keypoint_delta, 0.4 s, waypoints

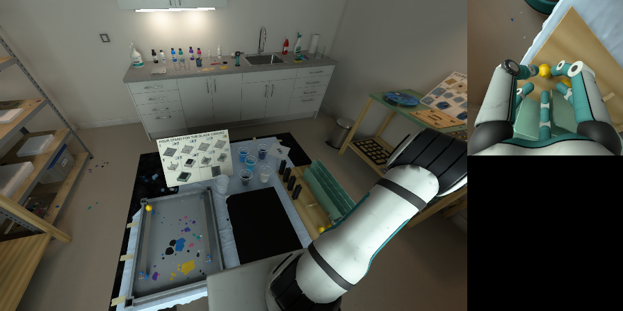R 505 848 334, 0 100 0, 5 0 100, 43, tips 0 -30 146, 28 -9 147, 17 24 146, -17 24 147, -28 -9 147. Base. Camera 915, 0 70 72, 100 0 0

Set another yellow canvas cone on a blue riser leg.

R501544500500500500501501500t500501499i500500500m500500500r500500500l500500500
